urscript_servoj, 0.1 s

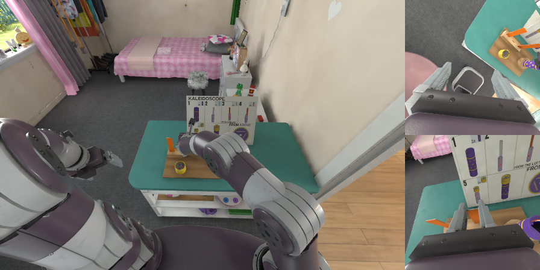R joints -41 31 46 61 79 -30 127, 584 116 929, 81 5 -58, 6 -100 0, 29. L joints 50 -5 0 135 22 40 144, 281 371 1059, 30 -1 -95, 47 -87 16, 94. Torso joints 680. Base. Camera 21 9 1555, 67 6 -74, 9 -100 0
servoj([-0.7083, 0.5453, 0.8037, 1.0676, 1.3743, -0.5252, 2.2187]) # right
rq_move(177) # right
servoj([0.8794, -0.0824, 0.0043, 2.3581, 0.3816, 0.7034, 2.5103]) # left
rq_move(0) # left
set_torso([0.680])
set_base([0.000, 0.000, 0.0000])

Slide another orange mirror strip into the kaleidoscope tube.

servoj([-0.7408, 0.5408, 0.6443, 1.1446, 1.6458, -0.6422, 2.0402]) # right
rq_move(204) # right
servoj([0.8803, -0.0812, 0.0044, 2.3571, 0.3821, 0.7034, 2.5092]) # left
